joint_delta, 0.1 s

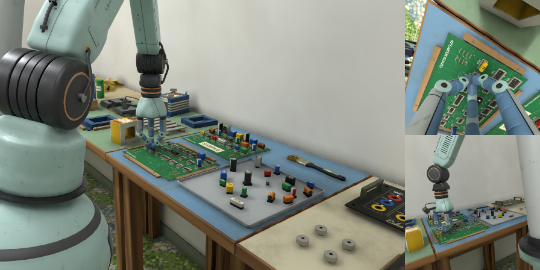R joints -47 31 111 -13 32 48, 285 343 29, 0 0 -100, 99 17 0, 0, tips 0 -7 147, 6 3 147, -7 3 147. Torso joints 222. Base. Camera -108 -641 411, 48 82 -31, 87 -49 3

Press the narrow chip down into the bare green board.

R501512498497491504500t500504498i494497497m506497497
